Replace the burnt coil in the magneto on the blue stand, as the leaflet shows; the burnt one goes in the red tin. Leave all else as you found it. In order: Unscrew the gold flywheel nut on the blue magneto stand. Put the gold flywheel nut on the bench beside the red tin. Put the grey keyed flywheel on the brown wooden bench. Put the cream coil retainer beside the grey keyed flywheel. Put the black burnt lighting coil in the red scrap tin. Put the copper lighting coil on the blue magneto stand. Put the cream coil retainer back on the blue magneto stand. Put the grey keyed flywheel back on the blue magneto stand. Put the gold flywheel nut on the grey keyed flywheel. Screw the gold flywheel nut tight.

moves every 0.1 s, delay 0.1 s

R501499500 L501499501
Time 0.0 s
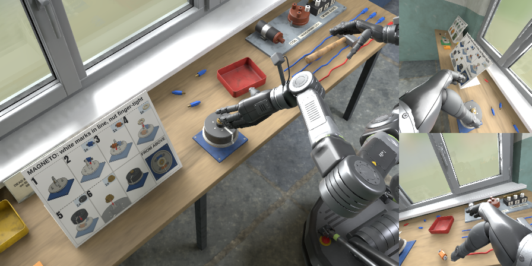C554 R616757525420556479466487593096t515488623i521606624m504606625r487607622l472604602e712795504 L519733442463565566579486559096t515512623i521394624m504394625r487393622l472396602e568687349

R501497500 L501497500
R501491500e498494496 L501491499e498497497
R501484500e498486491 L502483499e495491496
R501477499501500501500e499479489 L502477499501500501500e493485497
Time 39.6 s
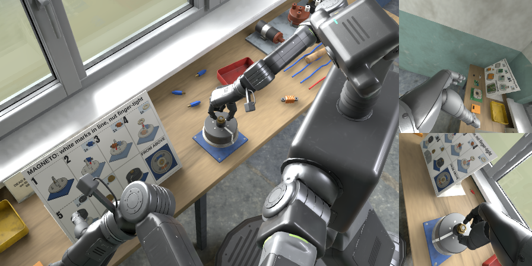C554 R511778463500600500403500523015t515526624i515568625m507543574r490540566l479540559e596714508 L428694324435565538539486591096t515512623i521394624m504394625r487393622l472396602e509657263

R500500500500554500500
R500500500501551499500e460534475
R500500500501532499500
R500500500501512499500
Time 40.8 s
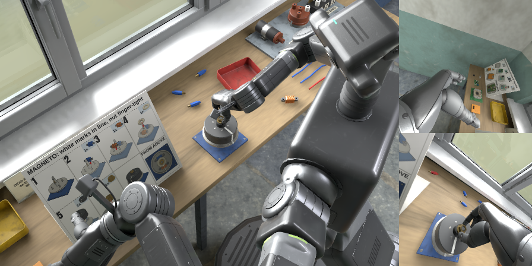C554 R511778463500600500446500584008t515530625i515563626m507543574r490540566l479540559e581731498 L428694324435565538539486591096t515512623i521394624m504394625r487393622l472396602e509657263

R500500501500478500500t501504499i501496499
R500500502500462500500t501510497i502491497m500500498r500501498l500500499e527471522
R501500501499451500500t501516495i502486495m500500497r500500497l500500497
R500499501499447500500t500517495i502485495m500500497
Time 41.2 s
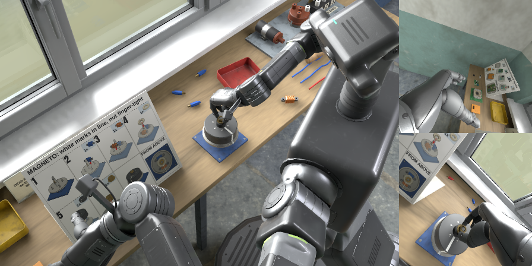C554 R511778463500600501418500557006t516531624i516561626m507543573r490540565l479540559e586725503 L428694324435565538539486591096t515512623i521394624m504394625r487393622l472396602e509657263

R500499501499448500500m500500497r500500497
R500500501499451500500i503484494m500500497r500500497l501501498
R500500501499456500500m500500497l501501498e504469510
R500499501499462500500m500500497r500500497l500501498
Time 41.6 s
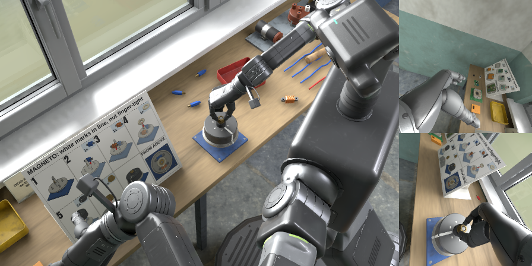C554 R511778463501600501401501487005t516532624i516561626m507544569r490540561l479540555e597711509 L428694324434565538539486591096t515512623i521394624m504394625r487393622l472396602e509657263

R500500501499466500500e488474507
R500500501499467500500m500500497r500501497l500500498e482473506
R500499502500468500500e479476504
R500499502500468500500m500500497l500501498
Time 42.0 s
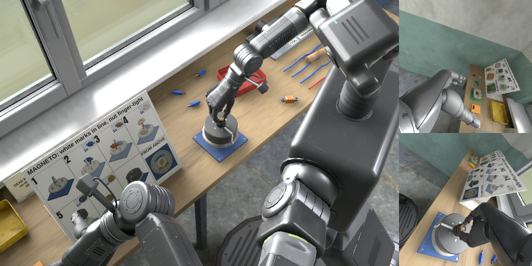C554 R510778463500600501420501441005t515532624i516561625m507544566r490541558l479541553e592699512 L428694324435565538539486591096t515512623i521394624m504394625r487393622l472396602e509657263

R500500502500467500500m500501498r499501499l500501498
R500500501499461500500
R500499501499456499500
R500499501500451499500m500501499r500501499e463507492
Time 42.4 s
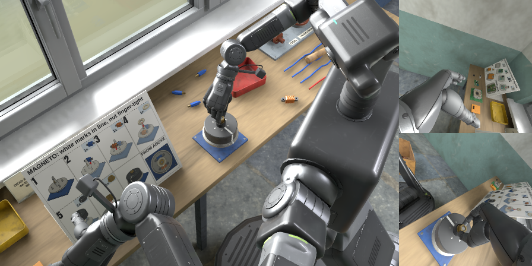C554 R510778463500600501461500408005t516533624i516561626m507545564r490542557l478542551e584698512 L428694324435565538539486591096t515512623i521394624m504394625r487393622l472396602e509657263

R500499500500447500500
R500499500500445500500
R500499500500446499500e453501482
R500499500501445499500
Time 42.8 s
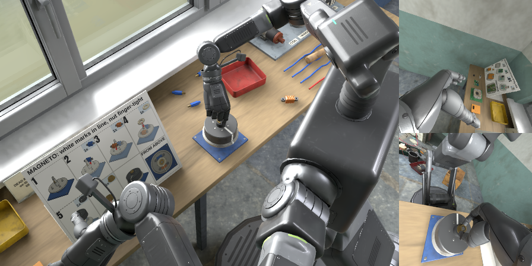C554 R510778463499600500535500406006t515533624i516561625m507545563r490542556l478542551e568701508 L428694324435565538539486591096t515512623i521394624m504394625r487393622l472396602e509657263

R500499501501445499500
R500499501501446499500e464496480
R501499501501445500500
R501499501501445500500e473492483
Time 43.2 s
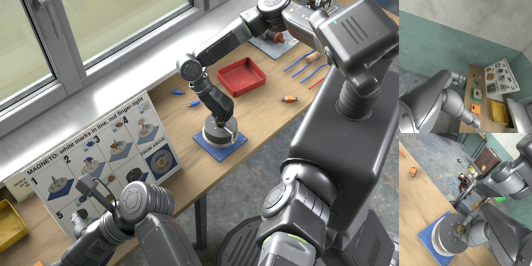C554 R510778463500600500591500459006t515533624i516561625m507545563r490542556l478542551e551700500 L427694324435565538539486591096t515512623i521394624m504394625r487393622l472396602e509657263

R500499501501447500500
R500499501501464499500
R500499500500485500500
R500499501500497500500
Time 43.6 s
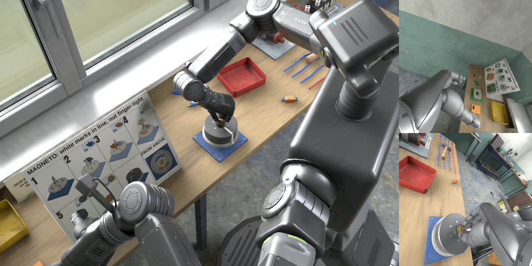C554 R511778463500600500598500520006t515533624i516561625m507545563r490542556l478542551e542698495 L427694324435565538539486591096t515512623i521394624m504394625r487393622l472396602e509657263

hold
Rt502513496i502486495r500501500
Rt501505499i501494499
R500499500500502500500t500499500i500501500r500499500
R500499501500518500500t500499500i500501500r500499500e504501503
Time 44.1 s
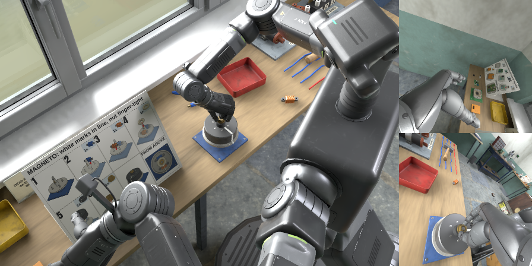C554 R510777463500600500598500521006t515532624i516562626m507545563r490543556l478542551e542698494 L428694324435565538539486591096t515512623i521394624m504394625r487393622l472396602e509657263

R501500501500538500500t500498500i500501500
R500500501500550501500t500498500i500501500
R500500500500553501500t500495500i500504500m500500501e524505516
R500499501500554500500t500495500i499504499m500501503r500498503l500499501
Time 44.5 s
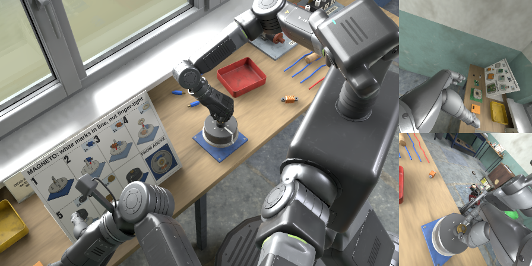C554 R510778463500600501594501465011t515530624i516565626m507545563r490542556l478542551e547700497 L427694324435565538539486591096t515512623i521394624m504394625r487393622l472396602e509657263

R501499501499552500500i499503499m500498507r500499506l501498505
R501500501499552501500t500499500i499501500m500498507r500499505l500498504e539502520
R501500501500553501500m499499504r500500503
R501499501500553500500i500499500m499500502r500500502l501498503
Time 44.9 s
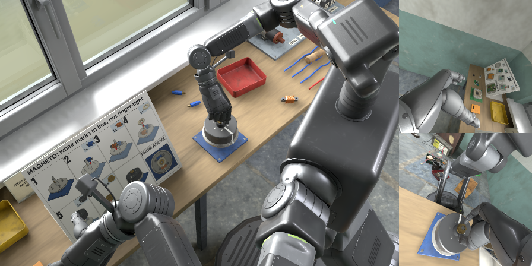C554 R510778463500600501542501409015t515526624i515569626m507544570r490540562l478540555e561701505 L427694324435565538539486591096t515512623i521394624m504394625r487393622l472396602e509657263

R501499501499553501500m500500502r500500502l501499503e546494515
R501500501499553501500m500500502r500500502
R501500501500552501500m500500502r500500502e537487509
R501500500500544501500m500500502r500500502l500500501
